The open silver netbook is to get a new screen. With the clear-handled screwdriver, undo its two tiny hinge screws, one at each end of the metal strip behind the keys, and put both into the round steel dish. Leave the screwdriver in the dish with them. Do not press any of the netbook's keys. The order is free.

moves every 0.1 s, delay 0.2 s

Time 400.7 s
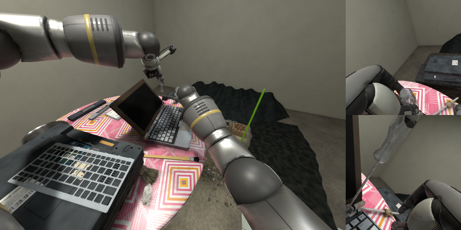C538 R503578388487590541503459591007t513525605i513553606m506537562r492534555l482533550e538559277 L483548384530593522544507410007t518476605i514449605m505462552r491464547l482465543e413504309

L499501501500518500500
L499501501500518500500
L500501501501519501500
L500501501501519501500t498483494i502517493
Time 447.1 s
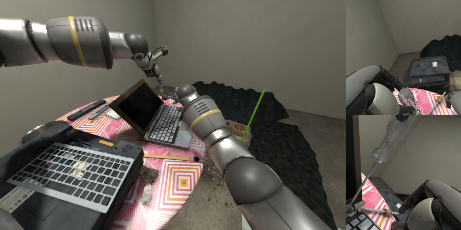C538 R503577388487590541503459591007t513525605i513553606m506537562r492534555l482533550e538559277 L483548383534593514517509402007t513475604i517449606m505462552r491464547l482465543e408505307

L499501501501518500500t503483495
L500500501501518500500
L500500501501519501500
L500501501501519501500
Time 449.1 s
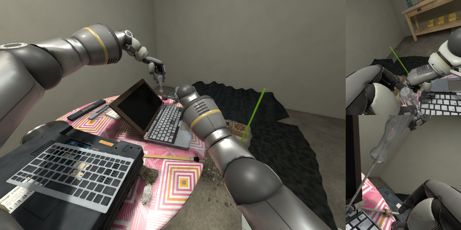C538 R503577388487590541503459591007t513525605i513553606m506537562r492534555l482533550e538559277 L484548383518595475405509469007t516476604i518449606m505462552r491464547l482465543e426517317

L502501500500516501500
L501501500500509501500
L500501500500503500500
hold
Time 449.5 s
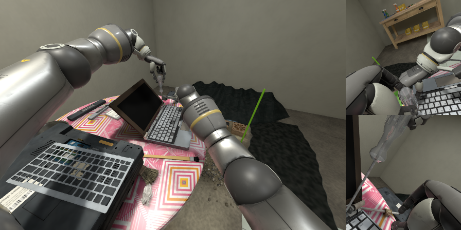C538 R503577388487590541503459591007t513525605i513553606m506537562r492534555l482533550e538559277 L484548383511596472401509490007t517476604i517449606m505462552r491464547l482465543e440517321

hold
hold
L500502500
L500503500500497501500
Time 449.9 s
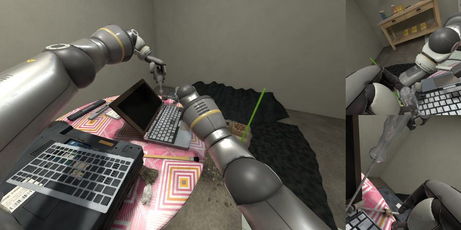C538 R503577388487590541503459591007t513525605i513553606m506537562r492534555l482533550e538559277 L484548383511595472401509491007t517476604i517449606m505462552r491464547l482465543e441517321

L499503501500490501500
L498503501500484500500
L498504500499481499500
L498504500499481499500
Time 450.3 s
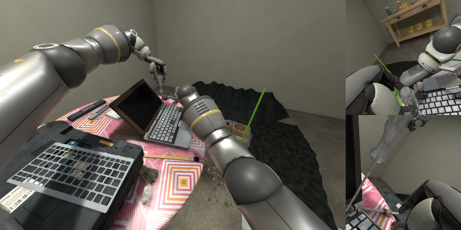C538 R503577388487590541503459591007t513525605i513553606m506537562r492534555l482533550e538559277 L484549383514596474403508478007t517476604i517449606m505462552r491464547l482465543e431517319

L498504500500481499500
L498504500500481499500
L499504500499481499500
L499505500499480499500
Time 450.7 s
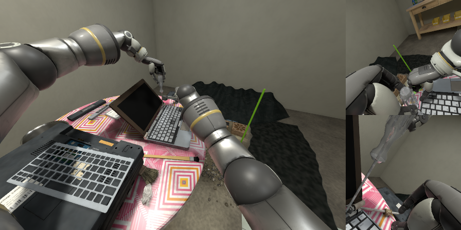C538 R503577388487590541503459591007t513525605i513553606m506537562r492534555l482533550e538559277 L484548383522595479413510452007t516476604i517449606m505462552r491464547l482465543e418516314

L499504500499480499500t504482494
L498504500499481499500
L499505500499481499500
L499505499499481499500
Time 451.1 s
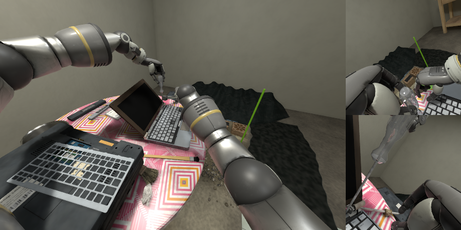C538 R503577388487590541503459591007t513525605i513553606m506537562r492534555l482533550e538559277 L484548383529594485431510429007t516475604i518449606m505462552r491464547l482465543e410513310

L499504499499481499500
L499504500499480499500
L499504500500480500500
L499505499500481500500
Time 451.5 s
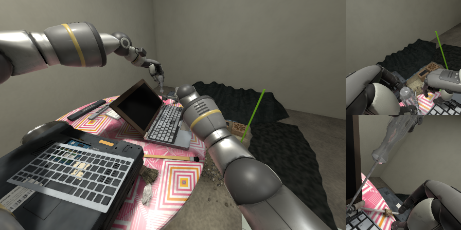C538 R503577388487590541503459591007t513525605i513553606m506537562r492534555l482533550e538559277 L484548383534594494454511412007t515475604i518449606m505462552r491464547l482465543e406509307

L500505499499481499500
L499505499499480499500t507482494
L499505499499480499500
L500505499499480499500
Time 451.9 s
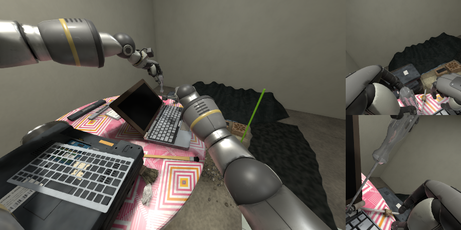C538 R503577388487590541503459591007t513525605i513553606m506537562r492534555l482533550e538559277 L483549383536593503481511402007t515475604i518449606m505462552r491464547l482465543e406504305

L500505500499480499500
L500505500499481500500
L500505500499481500500
L500505499499480499500
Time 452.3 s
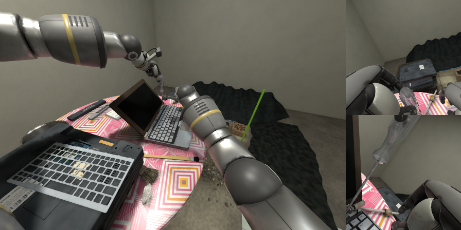C538 R503577388487590541503459591007t513525605i513553606m506537562r492534555l482533550e538559277 L483549383535593513509510401007t515475604i518449606m505462552r491464547l482465543e408501305

L499505499499480499500
L500505500499480499500
L500505500499480500500
L500505499499480500500
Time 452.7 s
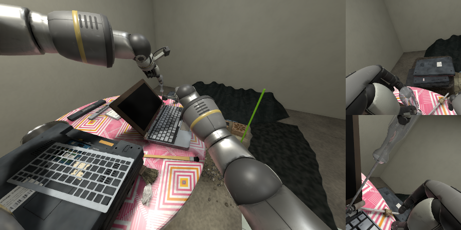C538 R503577388487590541503459591007t513525605i513553606m506537562r492534555l482533550e538559277 L483549383532592521537509408007t515475604i518449606m505462552r491464547l482465543e413498307

L500506499499480499500
L500505500499480499500
L501505500499480500500
L501505500499480500500
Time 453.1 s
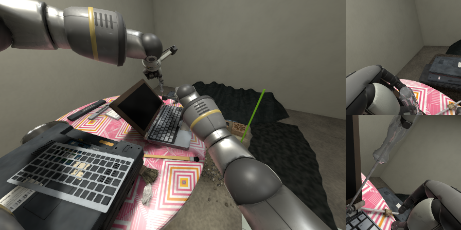C538 R503577388487590541503459591007t513525605i513553606m506537562r492534555l482533550e538559277 L483549383526592529562507422007t515475604i518449606m505462552r491464547l482465543e421495310

L500506499498480499500
L500505500499481499500
L501505500499481499500
L501506500499480499500
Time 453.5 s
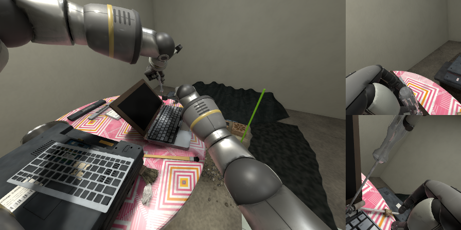C538 R503577388487590541503459591007t513525605i513553606m506537562r492534555l482533550e538559277 L483549383518592534582506443007t515475604i518449606m505462552r491464547l482465543e430494312

L501505500499480499500
L501505500498480500500
L501506500498480500500
L501506500499483499500
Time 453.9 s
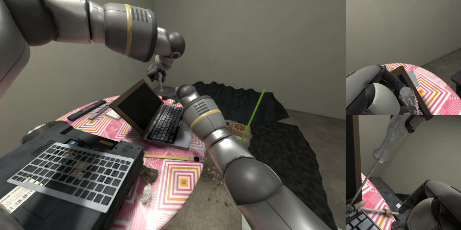C538 R503577388487590541503459591007t513525605i513553606m506537562r492534555l482533550e538559277 L483549383509592537595504468007t515475604i518449606m505462552r491464547l482465543e439494314

L500506500499490500500
hold
L499506501500499500500
L499506501
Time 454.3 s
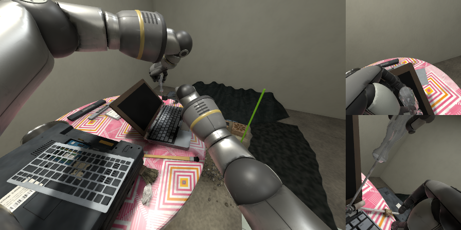C538 R503577388487590541503459591007t513525605i513553606m506537562r492534555l482533550e538559277 L484549382503593537599503483007t515475604i518449606m505462552r491464547l482465543e442499317

hold
Le498513504
hold
hold
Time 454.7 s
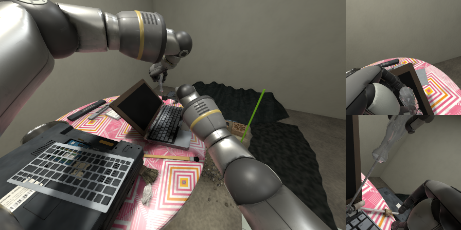C538 R504578388487590541503459591007t513525605i513553606m506537562r492534555l482533550e538559277 L484549383504592538599503483007t515475604i518449606m505462552r491464547l482465543e441502318

hold
hold
hold
hold
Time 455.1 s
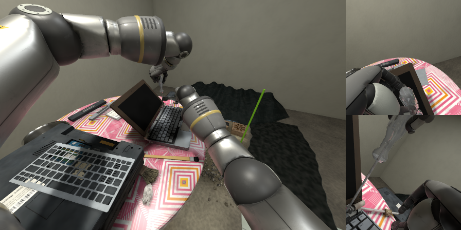C538 R503578388487590541503459591007t513525605i513553606m506537562r492534555l482533550e538559277 L484550383504592538599503483007t515475604i518449606m505462552r491464547l482465543e441503318

hold
hold
L499504501
L499503501499502500500
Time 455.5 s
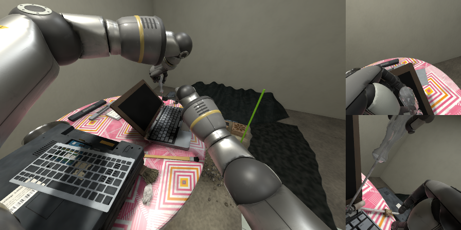C538 R503578388487590541503459591007t513525605i513553606m506537562r492534555l482533550e538559277 L484549383504592538599503483007t515475604i518449606m505462552r491464547l482465543e441503318

L499503501499509500500
L498502500500515501500
L498502500500517501500
L499502501500518501500
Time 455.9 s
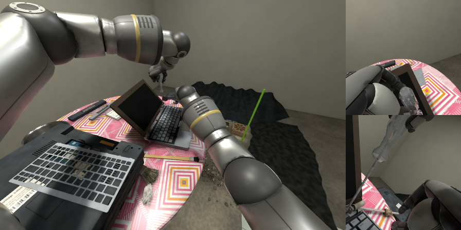C538 R504578388487590541503459591007t513525605i513553606m506537562r492534555l482533550e538559277 L483549383508593537595504471007t515475604i518449606m505462552r491464547l482465543e437502317

L499501501500518501500
L499502501500518501500
L499502501501519500500
L499501501501519500500t501482494
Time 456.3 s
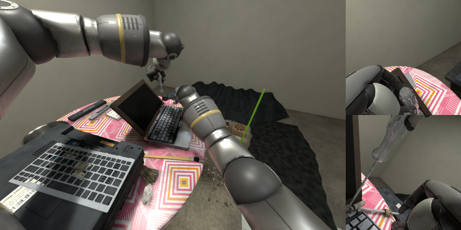C538 R504578388487590541503459591007t513525605i513553606m506537562r492534555l482533550e538559277 L483549383516593534584505446007t519476604i517449606m505462552r491464547l482465543e428502315

L499501501500518501500
L500501501500518501500
L499501500500518500500t499482494i499518492
L499501501500518500500
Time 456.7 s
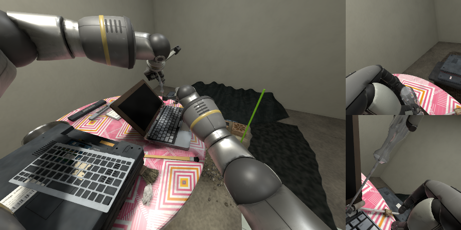C538 R504578388487590541503459591007t513525605i513553606m506537562r492534555l482533550e538559277 L483549383524593529565507424007t520476604i517450606m505462552r491464547l482465543e420503312

L500501501501519501500t499482494i500517493
L500501501501519501500t498482494i502514494
L499501501500518500500
L500501501500518500500
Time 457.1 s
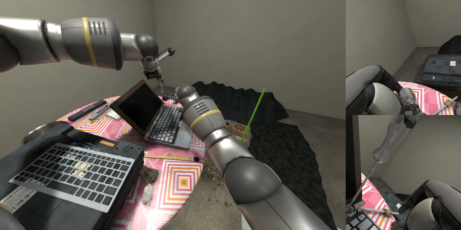C538 R504578388487590541503459591007t513525605i513553606m506537562r492534555l482533550e538559277 L483549383530593522540508409007t520476604i513451605m505462552r491464547l482465543e412505309

L500501501500518500500
L499501501500518501500t498482494i503515494
L500501501500518501500
L500501502501519500500t497482494
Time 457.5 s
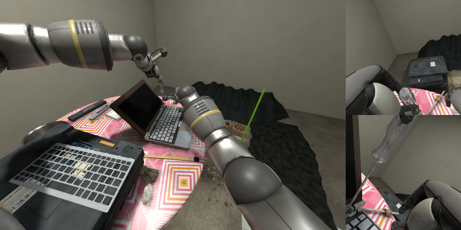C538 R504578388487590541503459591007t513525605i513553606m506537562r492534555l482533550e538559277 L483549383534593513514509401007t519476604i513450605m505462552r491464547l482465543e407507307

L500501502501519500500
L500501501500518501500
L500501501500518501500
L500502501500518501500
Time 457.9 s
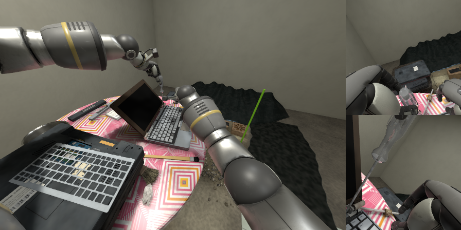C538 R504578388487590541503459591007t513525605i513553606m506537562r492534555l482533550e538559277 L483549383536593504485510402007t517476604i514449605m505462552r491464547l482465543e405508306

L500501501501519501500
L501501501501519501500t498482494i502517494
L501501501500518501500
L501501501500519501500
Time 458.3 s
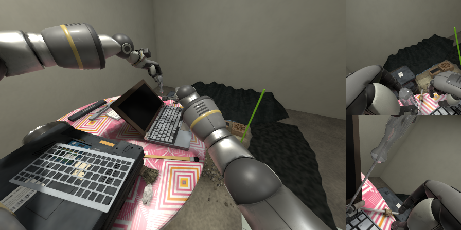C538 R504578388487590541503459591007t513525605i513553606m506537562r492534555l482533550e538559277 L483549384535594495458510410007t516476604i514449605m505462552r491464547l482465543e405511307

L501502501501519501500
L500502501501518501500
L501501500500519502500
L501501500500519502500
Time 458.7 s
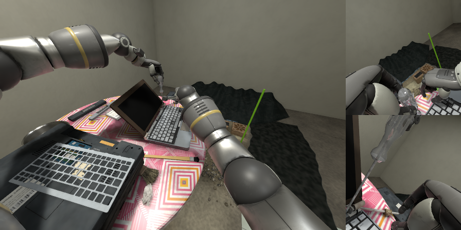C538 R504578388487590541503459591007t513525605i513553606m506537562r492534555l482533550e538559277 L483549384531594487435511425007t515475604i513449605m505462552r491464547l482465543e409514310

L501501501501519501500
L500501501501519501500
L501501500500518501500
L502501500500518501500
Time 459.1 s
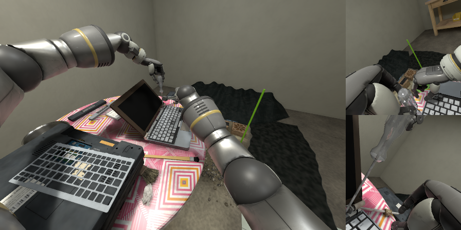C538 R504578388487590541503459591007t513525605i513553606m506537562r492534555l482533550e538559277 L484549384524595479416510447007t514475604i513449605m505462552r491464547l482465543e416517314

L501502501501519501500
L501502501501519501500t499483494
L501501500501518501500
L501501500500516502500
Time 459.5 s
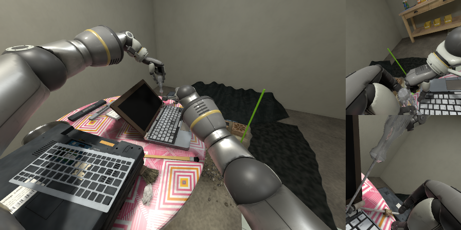C538 R504578388487590541503459591007t513525605i513553606m506537562r492534555l482533550e538559277 L484549384517595474404510473007t514475604i513449605m505462552r491464547l482465543e429518318

L501501500500509501500
hold
Li503519492
hold
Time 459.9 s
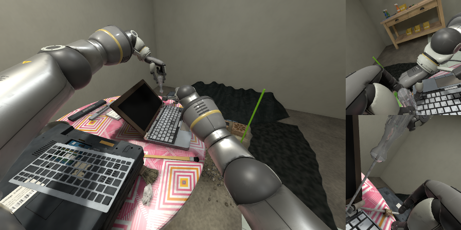C538 R504578388487590541503459591007t513525605i513553606m506537562r492534555l482533550e538559277 L484549383513595472401509488007t513475604i513449606m505462552r491464547l482465543e438518320

hold
L500502501500500501500
L500503501500497501500
L500504501500490501500
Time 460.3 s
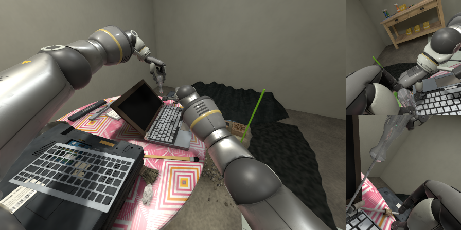C538 R504578388487590541503459591007t513525605i513553606m506537562r492534555l482533550e538559277 L484549383512595472401509488007t513476604i513449605m505462552r491464547l482465543e439518321

L498503501500484500500
L498504500500481499500
L498504500500481499500
L498504500499481499500
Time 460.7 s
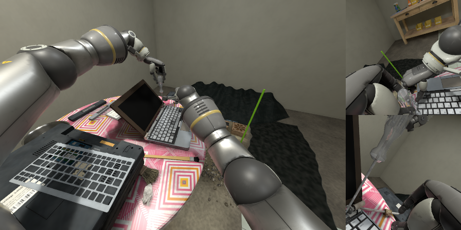C538 R504578388487590541503459591007t513525605i513553606m506537562r492534555l482533550e538559277 L484549384518595475406509468007t513476604i513450605m505462552r491464547l482465543e426517318

L499504500499481499500
L499504500500481499500
L499504500500481499500t503483494i503517493
L499504500499480499500
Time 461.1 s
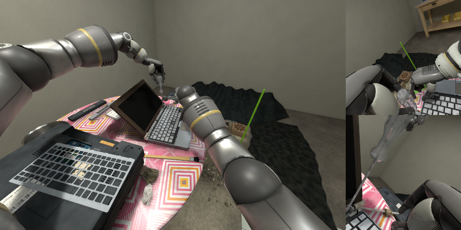C538 R503578388487590541503459591007t513525605i513553606m506537562r492534555l482533550e538559277 L484549384525595481418510443007t511476604i513450605m505462552r491464547l482465543e415516313

L499504500499480499500
L499504500499481499500
L499504499499481499500
L499504499500481500500
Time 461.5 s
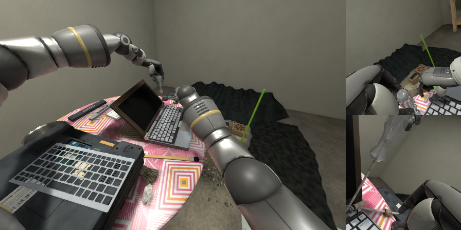C538 R504578388487590541503459591007t513525605i513553606m506537562r492534555l482533550e538559277 L484549384531594488438510422007t510476604i513450605m505462552r491464547l482465543e409513309

L499504499500481500500t506482495
L500504499499481499500
L499505500499481498500
L499505500499481499500
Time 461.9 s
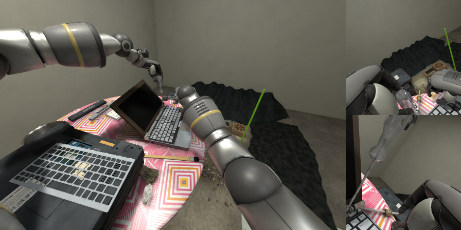C538 R504578388487590541503459591007t513525605i513553606m506537562r492534555l482533550e538559277 L483549384534594496462510408007t509476604i513450605m505462552r491464547l482465543e406508306

L500504499499480499500
L500504499500480499500t508482495i503516494
L500504499500481499500
L500504499499481499500
